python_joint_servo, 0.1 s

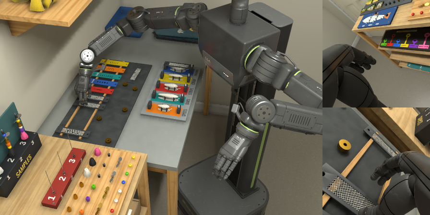R joints 62 61 -83 64 122 -44 -64, 559 -396 874, 1 1 -100, 70 72 2, 45, tips 12 11 105, 20 68 106, 5 68 105, -8 34 55, -18 33 50. L joints 118 104 -103 136 -110 77 -137, 381 389 1112, 0 0 -100, -99 -17 0, 81, tips 13 10 103, 18 -89 104, 3 -90 105, -11 -90 102, -24 -88 86. Torso joints 782. Base. Camera 882 887 1963, -36 -65 -67, -86 51 -2
right.servo_j([1.079, 1.062, -1.456, 1.122, 2.130, -0.763, -1.114])
right.gripper.move(0.045)
right.move_thumb(0.012, 0.011, 0.105)
right.move_index(0.020, 0.068, 0.106)
right.move_middle(0.005, 0.068, 0.105)
right.move_ring(-0.008, 0.034, 0.055)
right.move_little(-0.018, 0.033, 0.050)
left.servo_j([2.054, 1.822, -1.798, 2.376, -1.913, 1.344, -2.396])
left.gripper.move(0.081)
left.move_thumb(0.013, 0.010, 0.103)
left.move_index(0.018, -0.089, 0.104)
left.move_middle(0.003, -0.090, 0.105)
left.move_ring(-0.011, -0.090, 0.102)
left.move_little(-0.024, -0.088, 0.086)
torso.move(0.782)
base.move(0.000, 0.000, 0.000)

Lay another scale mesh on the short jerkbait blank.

right.servo_j([1.080, 1.067, -1.459, 1.133, 2.127, -0.758, -1.108])
right.move_index(0.020, 0.067, 0.106)
right.move_little(-0.017, 0.033, 0.049)
